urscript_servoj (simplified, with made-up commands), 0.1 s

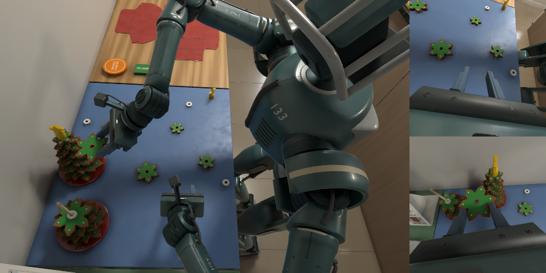R joints 110 8 -108 96 -118 65 88, 548 61 221, 70 14 -70, 20 -98 1, 51. L joints 87 70 -112 128 -68 35 -54, 326 126 87, 0 -73 -68, -100 -1 0, 39. Torso joints 368. Base. Camera 308 422 829, -5 -55 -84, -100 -1 6
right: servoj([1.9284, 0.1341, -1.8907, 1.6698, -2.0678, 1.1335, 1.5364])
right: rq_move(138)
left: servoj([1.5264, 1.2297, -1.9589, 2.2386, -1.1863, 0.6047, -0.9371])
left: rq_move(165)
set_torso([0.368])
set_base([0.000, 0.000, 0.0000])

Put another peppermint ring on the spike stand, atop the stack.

right: servoj([1.9073, 0.0199, -1.8415, 1.4720, -1.9915, 1.0221, 1.3136])
right: rq_move(160)
left: servoj([1.4413, 1.1514, -1.9161, 2.2015, -1.0106, 0.7607, -1.3003])
